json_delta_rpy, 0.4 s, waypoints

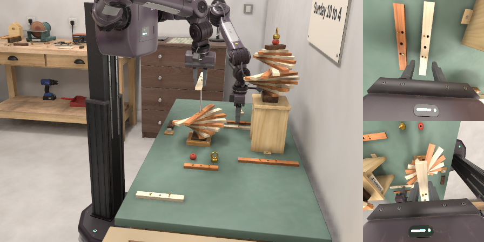R 444 -154 274, -7 25 -96, -96 -27 0, 23. L 537 124 53, 0 0 -100, 27 -96 0, 44. Base. Camera 924 -1475 627, -36 87 -34, 92 39 2

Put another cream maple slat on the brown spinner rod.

{"right": {"position": {"x": 1.6, "y": 0.6, "z": -6.5}, "rotation": {"roll": 0.1, "pitch": 0.0, "yaw": 0.0}, "grip": 0.00}, "left": {"position": {"x": 0.0, "y": -0.2, "z": 0.0}}, "base": {"forward": -0.1, "left": -0.1, "turn_left": 0.0}}
